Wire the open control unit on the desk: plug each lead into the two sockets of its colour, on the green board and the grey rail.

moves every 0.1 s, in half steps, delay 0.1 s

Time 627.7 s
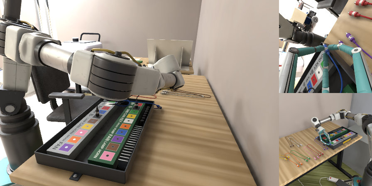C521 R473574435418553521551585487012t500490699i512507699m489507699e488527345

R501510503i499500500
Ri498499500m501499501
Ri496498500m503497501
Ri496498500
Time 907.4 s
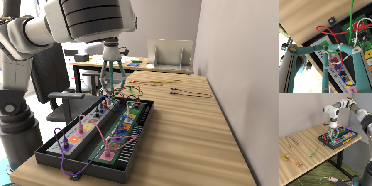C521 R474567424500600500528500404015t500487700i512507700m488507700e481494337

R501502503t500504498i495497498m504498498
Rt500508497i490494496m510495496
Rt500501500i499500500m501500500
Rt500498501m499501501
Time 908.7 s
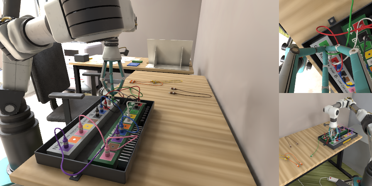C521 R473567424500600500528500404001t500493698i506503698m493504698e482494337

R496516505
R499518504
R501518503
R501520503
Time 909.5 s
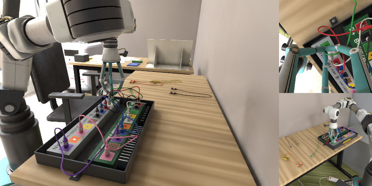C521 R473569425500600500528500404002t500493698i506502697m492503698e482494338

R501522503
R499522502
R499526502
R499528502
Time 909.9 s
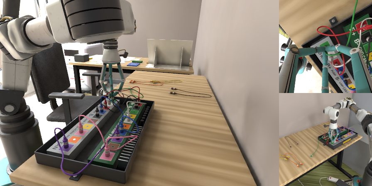C521 R473570425500600500527500404002t500494697i506503697m492504698e482495338

R499526502
R499528502
hold
R502528501
Rt500505499i489495497m511494497
Rt500503500i492497499m508495499
hold
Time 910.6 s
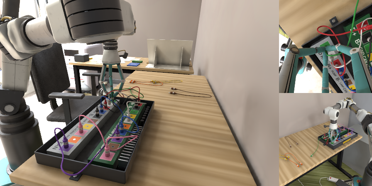C521 R473571425500600500527500404002t500494697i507503697m492505697e483495338

R500528500
R500532500
R500534500
hold
R500532500
R502518501t500500501i496499500m505497500
R501504503t500493502i503503501m498501501
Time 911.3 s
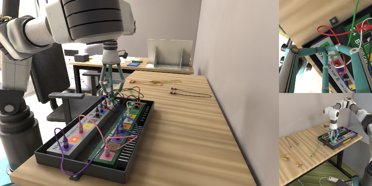C521 R473571425500600500527500404002t500494697i507503698m492505697e483495338

R501500503t500489502i507506502m494504502
R501498503t500490502i508506502m493504502
R499492502t500495500i507505501m494504501
R499482504i505503500m497501500
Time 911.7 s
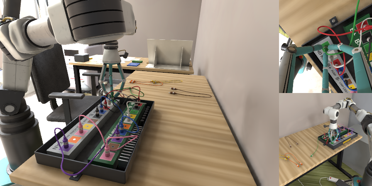C521 R473570425500600500528500404020t500483700i514508699m486508700e483495338

R502464507502500501500m499500500e488486487
R505450515506500502500m501500500e486482487
R514444532516502503500m501500500e483486481
R520454553526504505500i499500500
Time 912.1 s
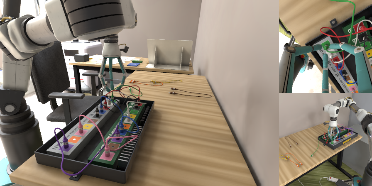C521 R473563426499600502528502404024t500483699i517510699m485509700e482493338

R530476578540506508500i498499500
R537500595549508511500
R541522607555510513500
R543536613559510512500
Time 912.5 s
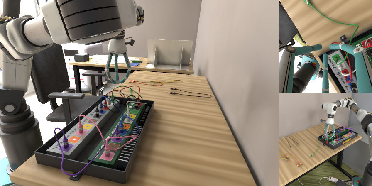C521 R478558442495596527523527407023t500483699i516509699m485509699e481494336

R541548612557508512500
R540554603555508513500
R532558585545506509500e497548490
R525558568535506508500e498540493
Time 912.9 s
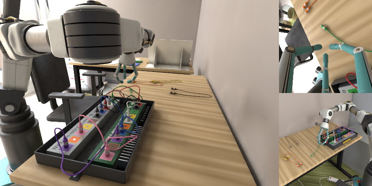C521 R485565463490581558515559420023t500482699i516509699m485509699e482504335

R516548546524504504500
R509538529516502503500
R505522515
hold
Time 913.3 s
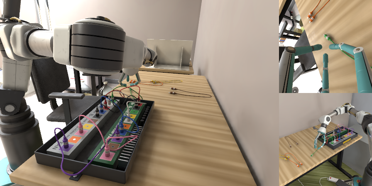C521 R488572472488572569512570429023t500483699i516509699m485509699e483510336

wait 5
R499504502
hold
hold
hold
R501508509
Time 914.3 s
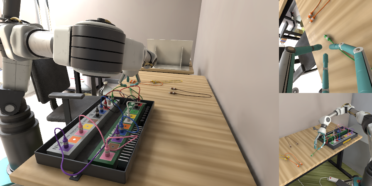C521 R488572472489571570511570430023t500483699i516509699m485509699e483511336

R504512518
R507520534500502500500
R509526546
R511532555
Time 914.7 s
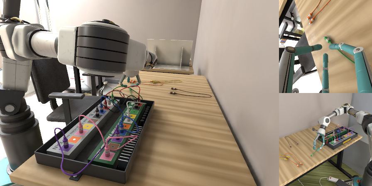C521 R488574476489571570511570430023t500483699i516509699m485509699e485511338

R511536555
R508538545
R504534531500502500500
R502526520
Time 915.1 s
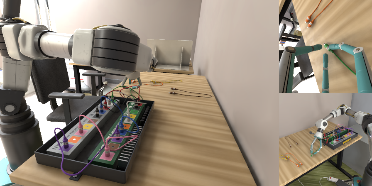C521 R490580484489571570511570430023t500483699i516509699m485509699e490513347

R500520513
R500516506e498498495
R501514503t500502500i498499500m502498500e496498492
R501510503t500504500i496498500m504498500e496498488
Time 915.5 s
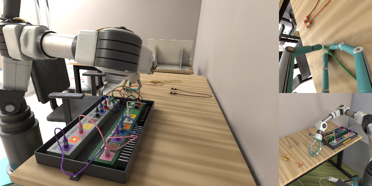C521 R490583486490571570510571430022t500483699i515508699m485508699e491514350

R501512503m504498500e496502488
Rt500504500i496499500m504499500e495502490
Rt500501500i498500500m503500500
R501502503t500503499i494499499m506499498
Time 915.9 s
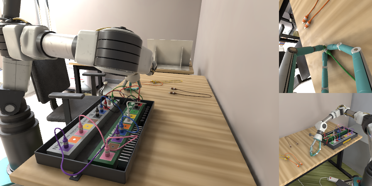C521 R490584486490571570510571430012t500488699i512505699m488504699e491514350

R501496504i494499498m506499498
R501488504t500504499i493498498m508498498
R499480502m507498498
R502468494500494500500
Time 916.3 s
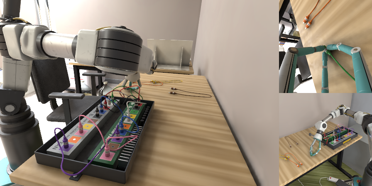C521 R490582486490571570510571430009t500490698i511504699m489504699e491514350

R506456483497488501500i493498498
R514444465494478500500m507498498
R520438448492466499500
R525446428491452501500e486488474
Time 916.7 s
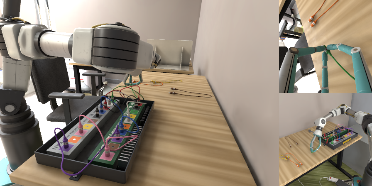C521 R491574481483572567517569430009t500491698i511504699m489504699e490512347

R530460413490440503500
R534476402495434507500
R534488397500430511500
R532498395505430515500
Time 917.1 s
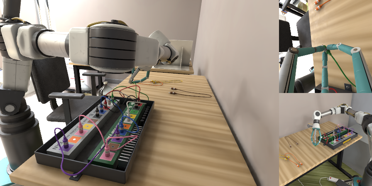C521 R495567464460574553540567437009t500491698i511504699m489504699e489511345

R532504397509430516500i493499498m508499498
R534508397512432519500e514514528
R532510401516436520500e514514532
R528514412518446521500
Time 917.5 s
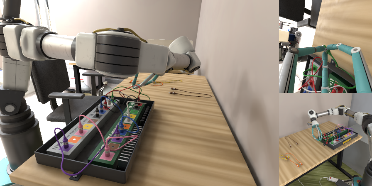C521 R499566443433566535554575463009t500491698i511504699m490504699e491515349

R522518425516456520500m508498497
R516520448512468515500
R511518468507480509500t500502499i492498498
R505520487
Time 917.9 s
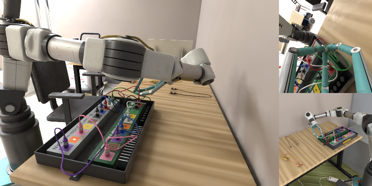C521 R502568430419554523552584485009t500491698i511504699m490504699e493519356

R502526494501496503500m507498498
R500528500
R501530503t500501500
R501526503t500500501i494499499m505499499
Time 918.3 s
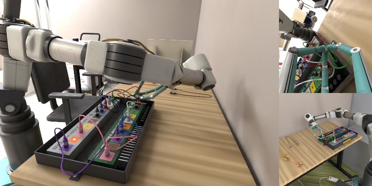C521 R502571428417552521551585488008t500492698i511504699m490503699e494521358

R501522503t500497502i498501500m502502500
R501518503t500495501i500503500m499504500
R501516504t500495501i500503500
R501512504i500503500m500504500
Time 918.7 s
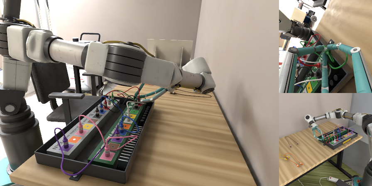C521 R502575428417552521551585488012t500487699i511505699m489505699e494523358

Ri498500500m502500500
Ri496498500m504499500
Rm504499500
Ri496498500m504499500
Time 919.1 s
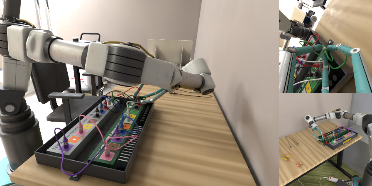C521 R502575428417552521551585488012t500484700i509505699m491505699e494523358

Ri499500500m504498500
Rt500505499i497498499m503499499
Rt500509497i492496497m507497497
hold
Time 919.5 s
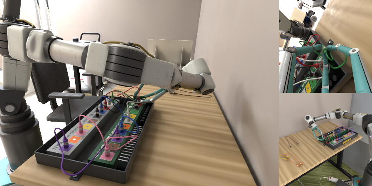C521 R502575428417552521551585488010t500484700i508504700m493504699e494523358

hold
hold
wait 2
R501502503t500507498i494496497m505497498
R501500503t500505499i498499499m501499499
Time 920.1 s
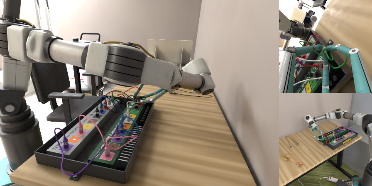C521 R502575428417552521551585488009t500485700i507505699m493504699e494523358

Rt500503500i503501500m497501500
Rt500502500i504502500m495502500
Ri504502500
Rt500504498i494496498m505497498
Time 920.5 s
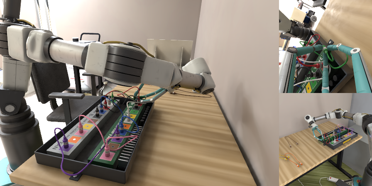C521 R502575428417552521551585488013t500485700i511506699m489506699e494523358

Rt500506497i490494497m509495497
Rt500506498m508496498
hold
hold
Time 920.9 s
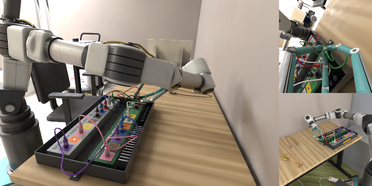C521 R502575428417552521551585488010t500486699i509505699m491504699e494523358

hold
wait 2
R499494502t500510497i487493495m512494495
R500482500499500497500t500516494i480489491m520489491
R499456497499500491500t500518493i478487489m522488490e493466472
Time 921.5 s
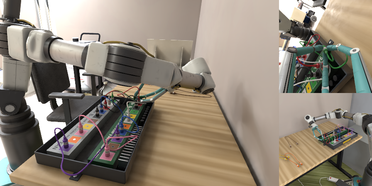C521 R502574428417552521551585488009t500487699i508505699m491504699e494523358

R497432490500498483500e487450457
R494408481498498470500i478487490e476434436
R489396471497496454500t500516494
R486398461496494437500
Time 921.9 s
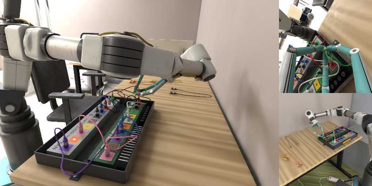C521 R502564426423561520559580487007t500488698i508505699m492505698e492515353

R480414453496492427500
R477444450493490417500
R476468447490488412500
R474488447489486409500
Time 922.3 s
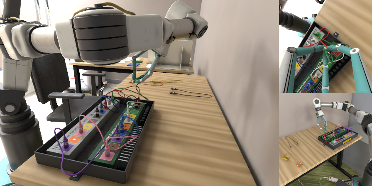C521 R500550418456588515588546489007t500488698i508505699m492505699e483504337

R474502447487486411500
R475522449486488419500
R479540452485488429500
R483560458487492447500
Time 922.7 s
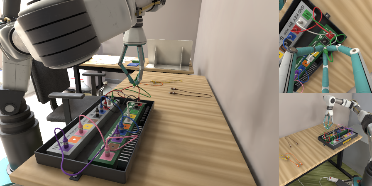C521 R499550407509599506599491495007t500488698i508505699m492505698e470503322

R486572468492494463500
R492574480495496479500
R495566490498498489500
R499550497
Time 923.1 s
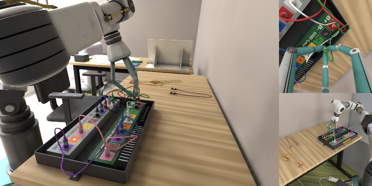C521 R498561399536593501593464501007t500488698i508505699m492505698e461508313

R499532502
R501516503
R501508503
hold
